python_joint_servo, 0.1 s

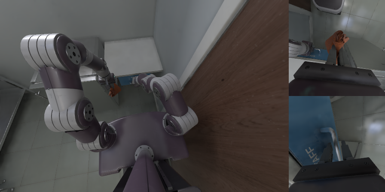R joints -22 59 66 20 -57 13 -13, 571 -27 55, 50 0 -87, -87 3 -50, 30. L joints -5 19 19 111 0 31 5, 405 161 305, 0 0 -100, 0 100 0, 11. Torso joints 679. Base. Camera 3 -10 920, 42 -8 -90, -18 -98 0
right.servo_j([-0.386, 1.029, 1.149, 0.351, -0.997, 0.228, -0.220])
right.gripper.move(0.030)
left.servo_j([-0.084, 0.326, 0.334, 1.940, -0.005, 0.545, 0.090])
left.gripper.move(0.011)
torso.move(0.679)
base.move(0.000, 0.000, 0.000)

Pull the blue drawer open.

right.servo_j([-0.381, 1.074, 1.120, 0.330, -1.000, 0.224, -0.222])
left.servo_j([-0.084, 0.326, 0.334, 1.940, -0.005, 0.546, 0.092])
left.gripper.move(0.007)
